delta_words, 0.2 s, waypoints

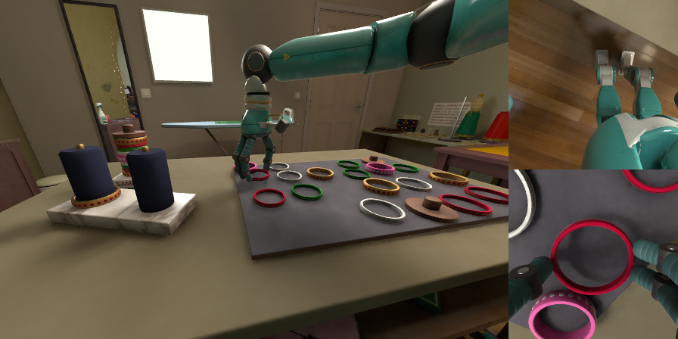R 6 151 410, -2 100 0, -67 -1 -75, 62, tips 0 -41 146, 12 39 147, -12 38 147. L -274 -113 -8, 0 100 0, 83 0 56, 126, tips 0 75 145, 12 -74 147, -12 -74 147. Base. Head -34 20. Camera 191, 0 34 94, 100 0 0

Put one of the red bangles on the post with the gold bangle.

R left 9 up 39 near 4 tipaway 0 close 3t500502500i500499500m500499500 L right 0 E501500
